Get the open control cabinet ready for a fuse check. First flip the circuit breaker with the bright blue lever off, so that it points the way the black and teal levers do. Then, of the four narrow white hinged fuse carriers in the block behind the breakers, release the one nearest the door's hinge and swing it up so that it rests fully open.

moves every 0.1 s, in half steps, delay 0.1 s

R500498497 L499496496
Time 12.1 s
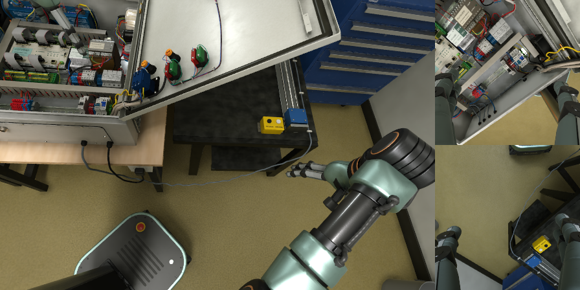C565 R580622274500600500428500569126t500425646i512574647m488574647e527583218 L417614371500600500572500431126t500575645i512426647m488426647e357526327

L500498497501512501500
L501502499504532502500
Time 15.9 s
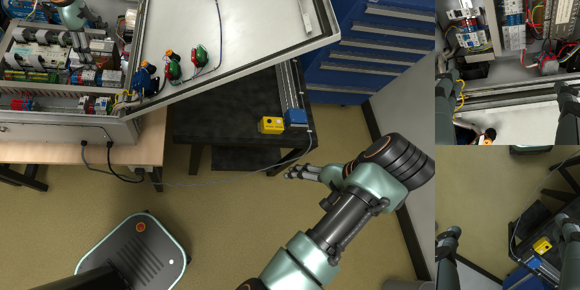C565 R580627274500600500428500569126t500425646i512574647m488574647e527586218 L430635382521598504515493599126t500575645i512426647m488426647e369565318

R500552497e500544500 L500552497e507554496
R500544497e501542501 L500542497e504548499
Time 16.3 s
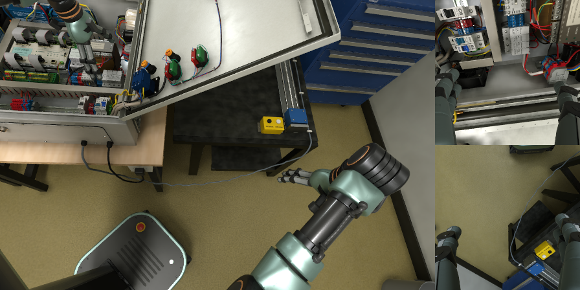C565 R580637274500600500428500569126t500425646i512574647m488574647e527595218 L430645382521598504515493599126t500575645i512426647m488426647e369575317

R500544497e501544501 L500542497e503548500
R500542497e501544501 L500542497e503546500
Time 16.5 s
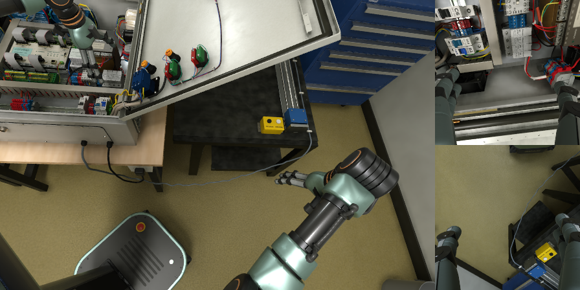C565 R580642274500600500428500569126t500425646i512574647m488574647e527600218 L430650382521598504515493599126t500575645i512426647m488426647e369580317

R500542497e501544501 L500542497e503546500
R500538497e501542501 L500536497e501544501
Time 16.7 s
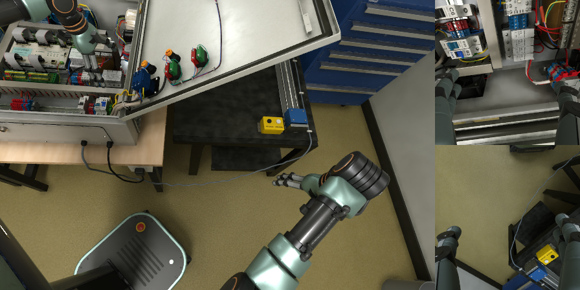C565 R580647274500600500428500569126t500425646i512574647m488574647e527604218 L430655382521598504515493599126t500575645i512426647m488426647e369584317

R500530497e503540503 L500528497e498536504
R500516497e503528503 L500514497e498524504
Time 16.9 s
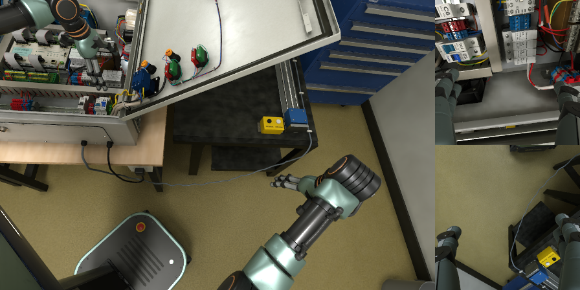C565 R580651274500600500428500569126t500425646i512574647m488574647e527609218 L430658382521598504515493599126t500575645i512426647m488426647e369589317

hold
hold
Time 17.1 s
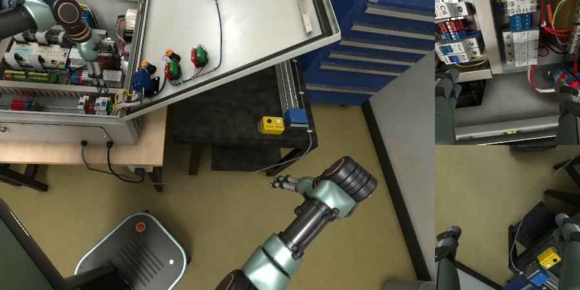C565 R580652274500600500428500569126t500425646i512574647m488574647e527613218 L430660382521598504515493599126t500575645i512426647m488426647e369591318

hold
hold
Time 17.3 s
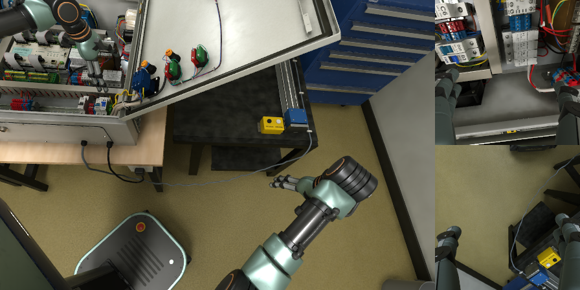C565 R580652274500600500428500569126t500425646i512574647m488574647e527613218 L430660382521598504515493599126t500575645i512426647m488426647e369591318

L500502497
L500520497
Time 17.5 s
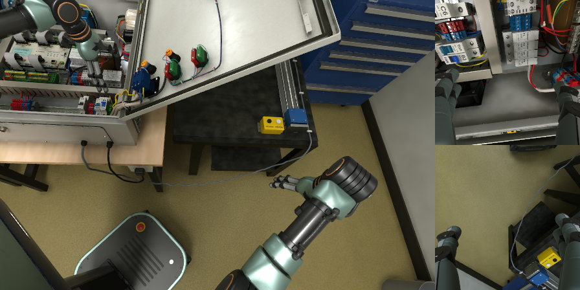C565 R580652274500600500428500569126t500425646i512574647m488574647e527613218 L430660382521598504515493599126t500575645i512426647m488426647e369592318

L500540497
L502550496
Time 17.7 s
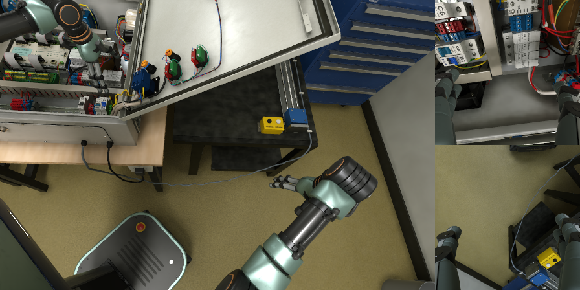C565 R580652274500600500428500569126t500425646i512574647m488574647e527613218 L430663382521598504515493599126t500575645i512426647m488426647e369593317

L502548496
L500534494
